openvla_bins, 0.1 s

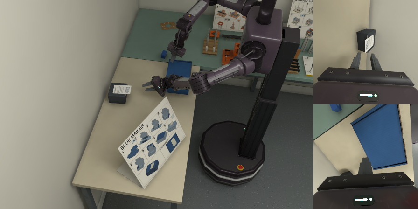R 104 -294 2071, -24 60 76, 85 51 -13, 0. L -69 -108 1972, -84 14 52, -47 -67 -58, 30. Base. Camera 2382, 0 -65 -76

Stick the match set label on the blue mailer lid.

128 128 128 128 128 128 0 122 132 136 130 122 133 70 128 128 128
